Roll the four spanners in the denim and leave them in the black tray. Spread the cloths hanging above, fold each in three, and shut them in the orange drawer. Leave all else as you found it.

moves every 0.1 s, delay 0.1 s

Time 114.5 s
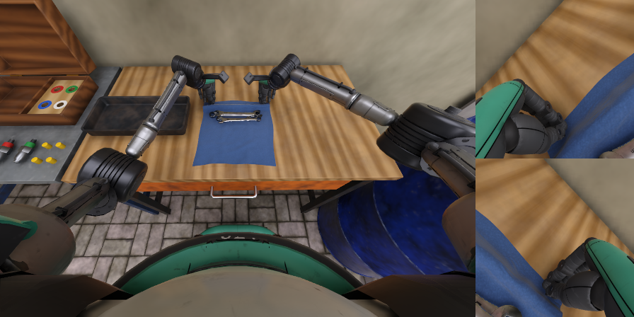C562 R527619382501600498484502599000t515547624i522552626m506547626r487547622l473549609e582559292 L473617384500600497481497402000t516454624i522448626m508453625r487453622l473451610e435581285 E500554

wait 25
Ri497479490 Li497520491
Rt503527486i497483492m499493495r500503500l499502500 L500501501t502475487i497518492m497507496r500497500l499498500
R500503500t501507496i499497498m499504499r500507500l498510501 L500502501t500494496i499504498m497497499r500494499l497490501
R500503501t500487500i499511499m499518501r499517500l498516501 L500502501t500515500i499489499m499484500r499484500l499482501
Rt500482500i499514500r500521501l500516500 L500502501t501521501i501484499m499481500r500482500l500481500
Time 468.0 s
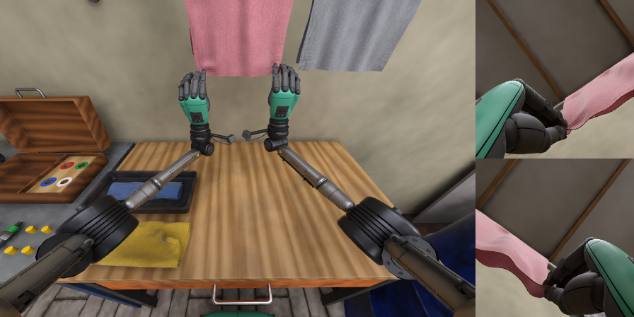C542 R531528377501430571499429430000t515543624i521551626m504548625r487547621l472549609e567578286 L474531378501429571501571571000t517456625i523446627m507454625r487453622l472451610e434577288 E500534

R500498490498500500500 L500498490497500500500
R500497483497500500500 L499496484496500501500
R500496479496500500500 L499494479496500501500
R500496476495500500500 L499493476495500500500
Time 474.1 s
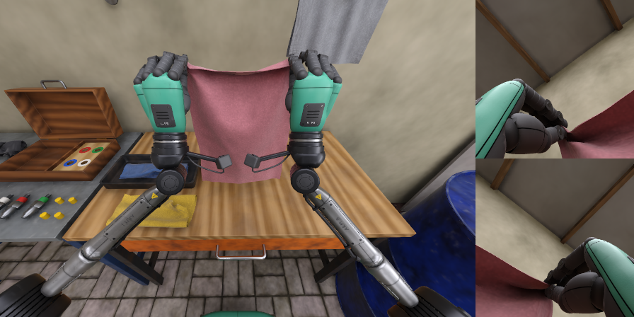C542 R530517338501462593499407462000t515545624i522553626m504549626r487547621l472549609e583599252 L473517339502462593501593538000t517456625i523446627m507454625r487453622l472451610e409594258 E500534

hold
hold
hold
hold
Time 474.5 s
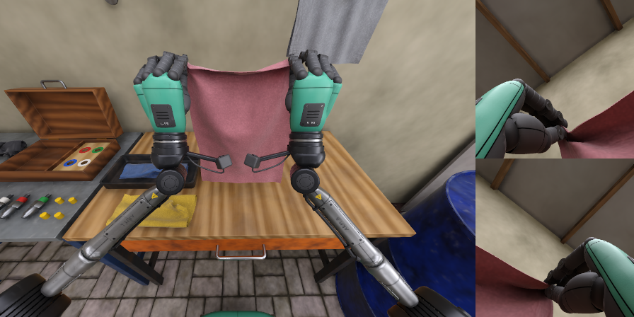C542 R530517338501462593499407462000t515545624i522553626m504549626r487547621l472549609e583599252 L473517339502462593501593538000t517456625i523446627m507454625r487453622l472451610e409594258 E500534

hold
hold
hold
hold
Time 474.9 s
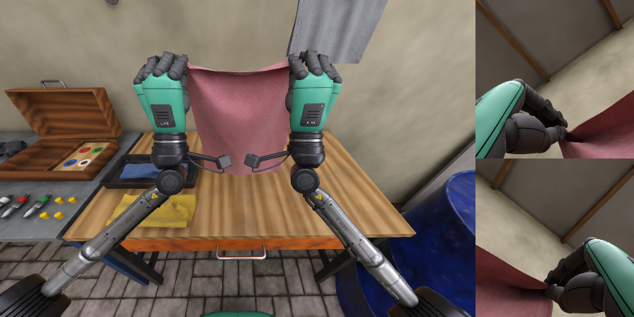C542 R530517338501462593499407462000t515545624i522553626m504549626r487547621l472549609e583599252 L473517339502462593501593538000t517456625i523446627m507454625r487453622l472451610e409594258 E500534

hold
hold
hold
hold
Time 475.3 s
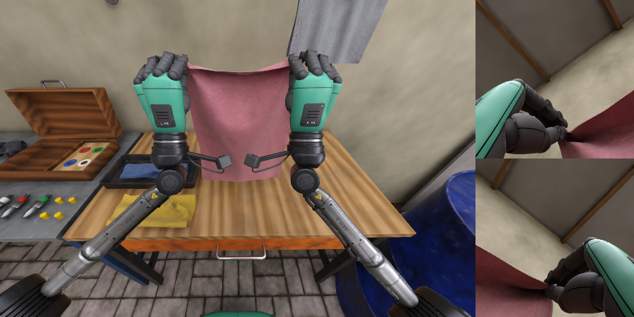C542 R530517338501462593499407462000t515545624i522553626m504549626r487547621l472549609e583599252 L473517339502462593501593538000t517456625i523446627m507454625r487453622l472451610e409594258 E500534

hold
hold
hold
hold
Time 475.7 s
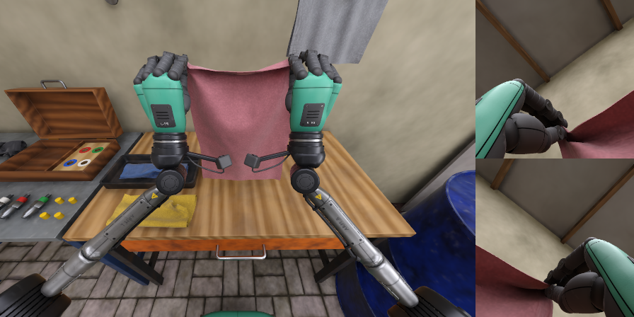C542 R530517338501462593499407462000t515545624i522553626m504549626r487547621l472549609e583599252 L473517339502462593501593538000t517456625i523446627m507454625r487453622l472451610e409594258 E500534

hold
hold
hold
hold
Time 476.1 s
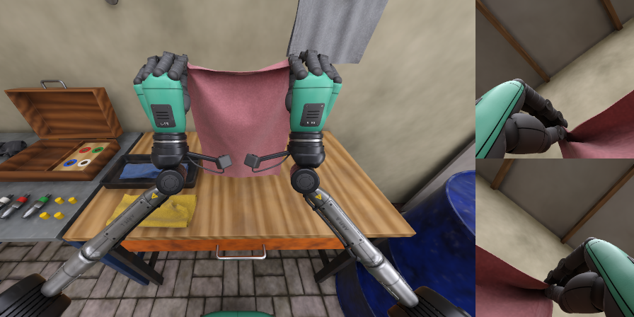C542 R530517338501462593499407462000t515545624i522553626m504549626r487547621l472549609e583599252 L473517339502462593501593538000t517456625i523446627m507454625r487453622l472451610e409594258 E500534

hold
hold
hold
hold
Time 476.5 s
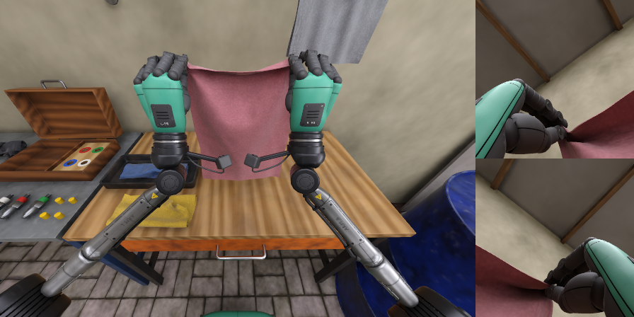C542 R530517338501462593499407462000t515545624i522553626m504549626r487547621l472549609e583599252 L473517339502462593501593538000t517456625i523446627m507454625r487453622l472451610e409594258 E500534

hold
hold
hold
hold
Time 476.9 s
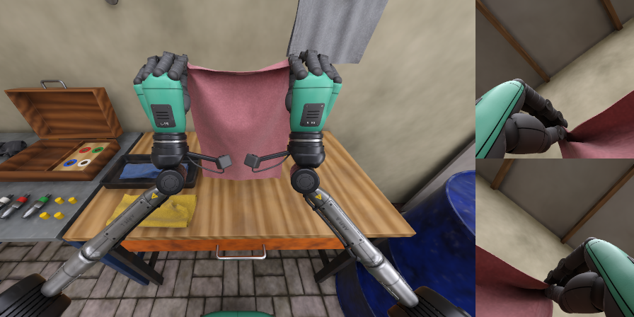C542 R530517338501462593499407462000t515545624i522553626m504549626r487547621l472549609e583599252 L473517339502462593501593538000t517456625i523446627m507454625r487453622l472451610e409594258 E500534

hold
hold
R499500505499500500500 L500500505499500500500
R499500510497500500500 L499500510497500500500
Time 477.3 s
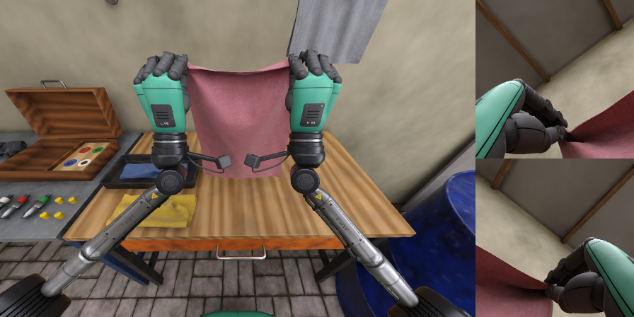C542 R530517338501462593499407462000t515545624i522553626m504549626r487547621l472549609e583599252 L473517339502463593501593537000t517456625i523446627m507454625r487453622l472451610e409594258 E500534

R499501516495500500500 L498501516495500500500
R498501520494500500500 L498502520494500500500
R498501524494500500500 L498502524494500500500
R498502526493500500500 L498502526493500500500
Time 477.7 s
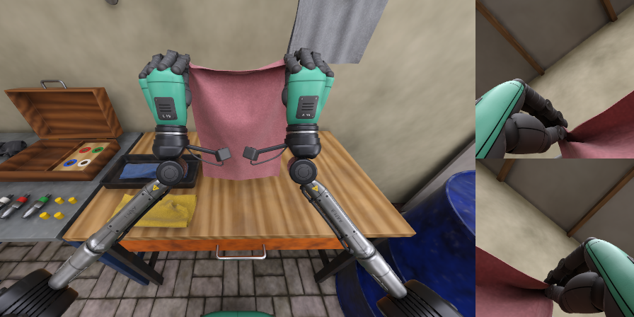C542 R529517346501469595499405469000t515545624i522553626m504549626r487547621l472549609e580599255 L472517347502469595501595531000t517456625i523446627m507454625r487453622l472451610e411594260 E500534

R497502527492500500500 L498502526492500500500
R497502526492500500500 L499502526492500500500
R498503526493500500500 L499503526492500500500
R499503526493500500500 L498503526493499500500
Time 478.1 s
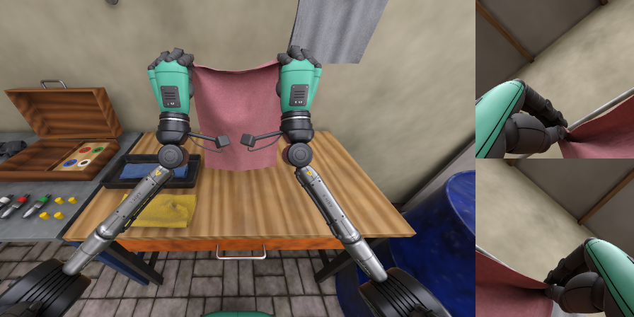C542 R529519357501479598500402479000t515545624i522553626m504549626r487547621l472549609e574599260 L472519358502479598501598521000t517456625i523446627m507454625r487453622l472451610e415593264 E500534

R498503527492500500500 L499504527493499500500
R498503527492500500500 L499504527492500500500
R499504526493500500500 L499504526492500500500
R500504526493500500500e498490515 L499504526493500500500
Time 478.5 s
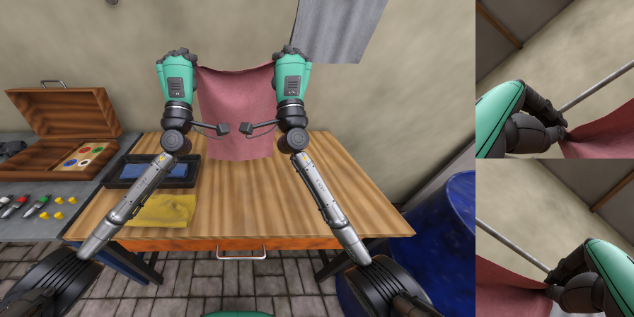C542 R528521369501490599500401490000t515545624i522553626m504549626r487547621l472549609e569597265 L471521370501490600500600510000t517456625i523446627m507454625r487453622l472451610e419592269 E500534

R500504526493500500500e501488516 L500504526493500500500
R501504527493500500500e504486517 L500504526493500500500
R500505527493500500500e502487516 L500505526493500500500
R500505526493500500500e499488515 L500505526493500500500
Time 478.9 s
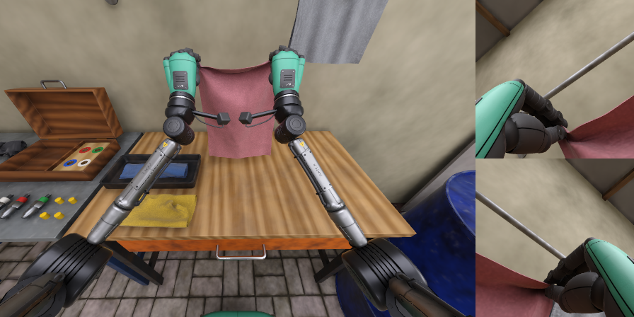C542 R528523380501500600500400500000t515546624i522553626m504549626r487547621l472549609e568593272 L471523381501500600500600500000t517456625i523446627m507454625r487453622l472451610e422589274 E500534

R500506526493500500500e496489513 L500506526493500500500
R500506526494500500500e496487513 L500506526494500500500
R500506526494500500500e501484514 L500507526494500500500
R500506526493500500500e505482515 L500507526494500500500
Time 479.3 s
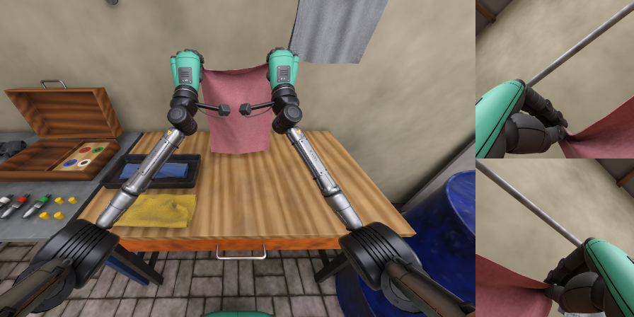C542 R528526392501509600500400509000t515546624i522553626m504549626r487547621l472549609e567587278 L471526392501509600500600491000t517456625i523446627m507454625r487453622l472451610e425585280 E500534

R501507526493501500500e502483515 L500507526493500501500
R501507525494501500500 L500507526493500501500
R500507523494500500500 L500507524494500500500
R500506521494500500500i497479490e499484511 L500507521495500500500
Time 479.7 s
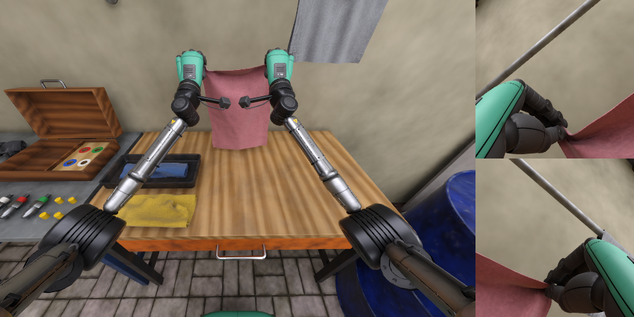C542 R529530403501518598501402518000t515546624i522553626m504549626r487547621l472549609e567580284 L471530403501519598499598481000t517456625i523446627m507454625r487453622l472451610e428580285 E500534

R500505517496500499500e503484510 L500505517496500500500
R501503512497500499500t504530483e503487507 L500503512497500500500
R501502506498500500500e501493504 L500502506
L500500502499500500500
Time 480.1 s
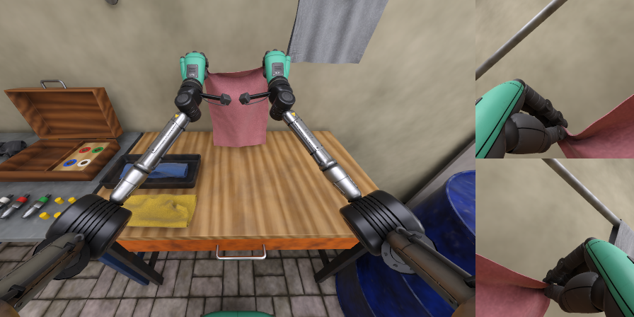C542 R528532409501524597500403524000t516546624i523553626m504549626r487547621l472549609e567575288 L471532410501524597500597476000t517456625i523446627m507454625r487453622l472451610e431576288 E500534

hold
hold
R500499500
hold
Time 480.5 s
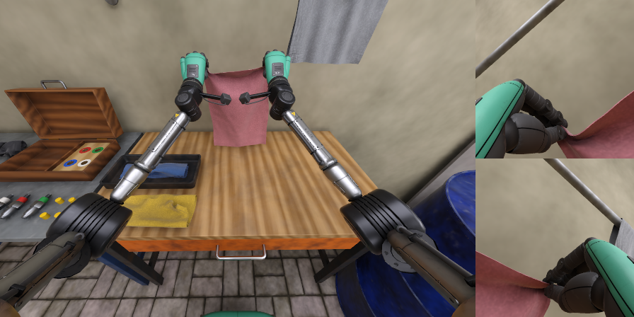C542 R529532410501524597500403524000t516546624i523553626m504549626r487547621l472549609e568574288 L472532410501524597500597476000t517456625i523446627m507454625r487453622l472451610e431575289 E500534

hold
hold
hold
hold
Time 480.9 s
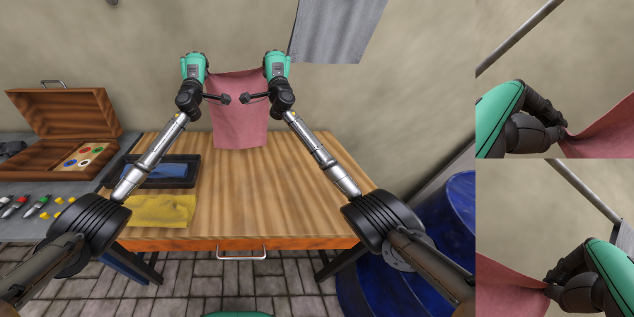C542 R529532410501524597500403524000t516546624i523553626m504549626r487547621l472549609e567574288 L472532410501524597500597476000t517456625i523446627m507454625r487453622l472451610e431575289 E500534

hold
hold
hold
hold
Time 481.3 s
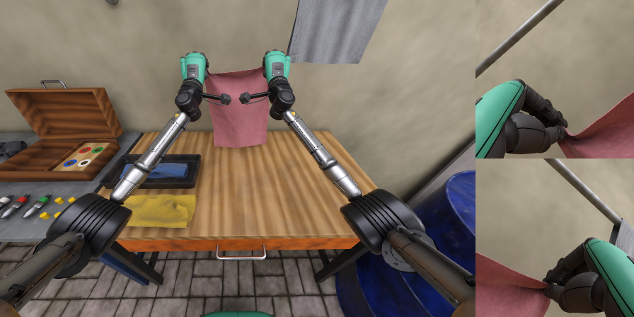C542 R529532410501524597500403524000t516546624i523553626m504549626r487547621l472549609e567574288 L472532410501524597500597476000t517456625i523446627m507454625r487453622l472451610e431575289 E500534

L500499499
hold
hold
hold
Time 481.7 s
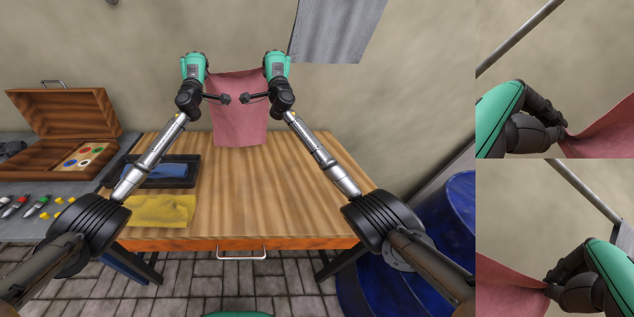C542 R529532410501524597500403524000t516546624i523553626m504549626r487547621l472549609e567574288 L472532410501524597500597476000t517456625i523446627m507454625r487453622l472451610e431575289 E500534

hold
hold
hold
hold
hold
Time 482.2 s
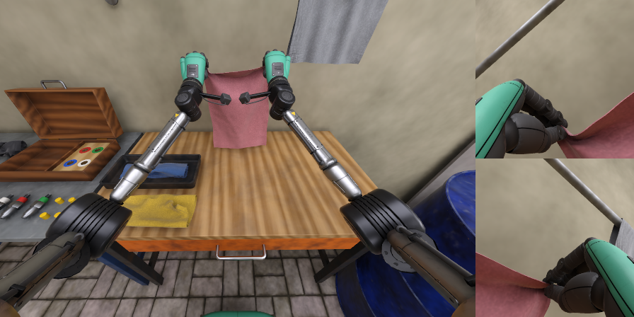C542 R529532410501524597500403524000t516546624i523553626m504549626r487547621l472549609e567574288 L472532410501524597500597476000t517456625i523446627m507454625r487453622l472451610e431575289 E500534

hold
hold
hold
hold
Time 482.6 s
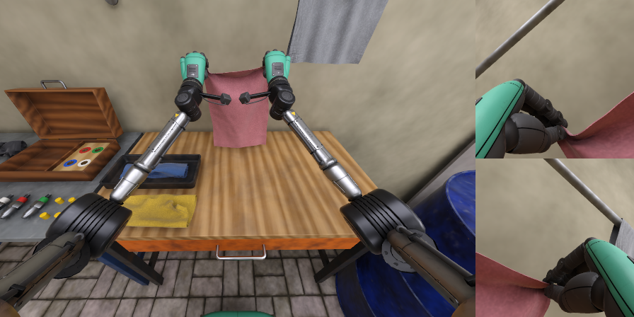C542 R529532410501524597500403524000t516546624i523553626m504549626r487547621l472549609e567574288 L472532410501524597500597476000t517456625i523446627m507454625r487453622l472451610e431575289 E500534

hold
R500504500 L500503500
R501508499 L500508499
R501512498499500500500 L501512498499499500500
R501513496 L501513496e497505496
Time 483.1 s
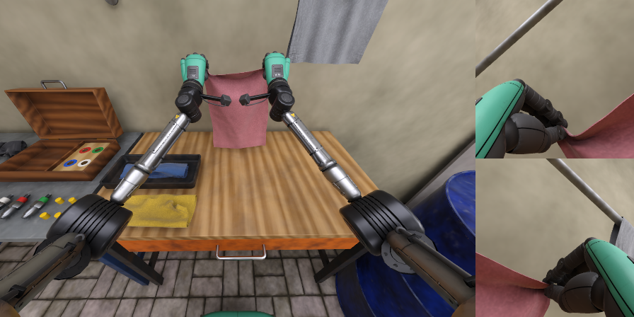C542 R529534410501524597500403524000t516546624i523553626m504549626r487547621l472549609e567575288 L472534410501524597500597476000t517456625i523446627m507454625r487453622l472451610e431576288 E500534

R501514494498500500500 L501513493498500500500
R501512492498500500500 L500511491498500500500
R500509488497500500500 L500509487497500500500
R500507484497500500500 L500508483497500500500
